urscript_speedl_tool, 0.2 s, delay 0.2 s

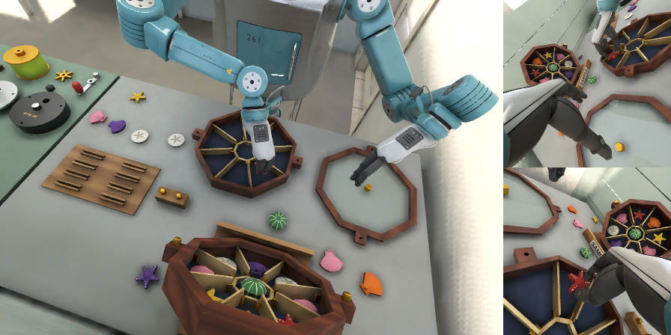R 66 565 371, 1 100 0, 20 0 -98, 11, tips 15 29 124, 15 65 126, 6 45 65. L 336 496 329, 0 100 0, 87 0 50, 96, tips 15 12 123, 21 -106 124, 4 -106 125. Base. Camera 629, 6 84 54, 100 -7 0

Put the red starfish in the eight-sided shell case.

speedl(in_tool([0.000, 0.000, 0.000, 0.00, 0.00, 0.00]), a=5) # right
rq_move(255) # right
set_thumb([0.000, 0.000, 0.000]) # right
set_index([0.000, 0.000, 0.000]) # right
set_middle([0.000, -0.002, 0.008]) # right
speedl(in_tool([0.000, 0.000, 0.000, 0.00, 0.00, 0.00]), a=5) # left
rq_move(0) # left
set_thumb([0.000, 0.000, 0.000]) # left
set_index([0.000, 0.000, 0.000]) # left
set_middle([0.000, 0.000, 0.000]) # left
set_base([0.000, 0.000, 0.00])
